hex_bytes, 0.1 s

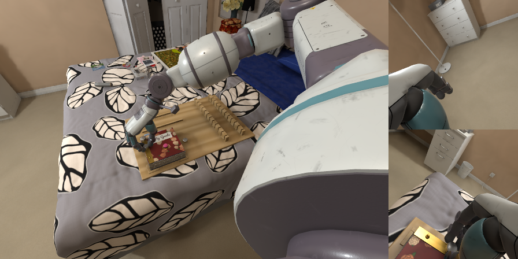R -193 529 446, 3 100 0, -88 2 -47, 11, tips 22 41 152, 34 74 154, 9 72 154. L -712 226 -61, 0 100 0, 87 0 -50, 119, tips 22 14 152, 30 -130 154, 6 -130 154. Base. Head -60 45. Camera 1300, 0 71 71, 100 0 0

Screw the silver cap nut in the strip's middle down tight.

8008008008037E491EFFF800800800800800800800800800800800800800800800000800800800800800800800800800800800800800800
